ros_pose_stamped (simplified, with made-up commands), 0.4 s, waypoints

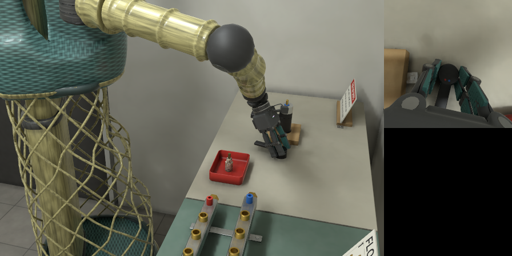R 702 -298 30, 39 -33 -86, -64 -77 0, 42. Base. Camera 203 -1614 842, 12 87 -47, 99 -14 0
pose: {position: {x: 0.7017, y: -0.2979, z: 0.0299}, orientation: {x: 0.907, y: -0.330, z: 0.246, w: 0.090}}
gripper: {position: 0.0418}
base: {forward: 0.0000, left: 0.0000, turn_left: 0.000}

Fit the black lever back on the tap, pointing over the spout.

pose: {position: {x: 0.7282, y: -0.2347, z: 0.1481}, orientation: {x: 0.928, y: -0.264, z: 0.252, w: 0.073}}
gripper: {position: 0.0322}
